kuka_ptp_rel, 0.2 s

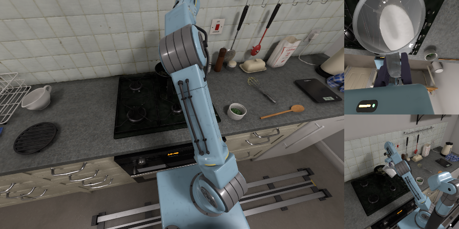R joints -25 37 -49 67 -120 -112 -4, 608 -9 260, -10 -3 -99, 36 -93 -1, 22. Torso joints 528. Base. Camera 13 171 596, 60 -11 -79, -19 -98 0

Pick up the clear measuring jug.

PTP_REL {A1 1.89, A2 1.56, A3 1.76, A4 -4.56, A5 2.20, A6 -6.36, A7 4.79}
GRIP(0.4)
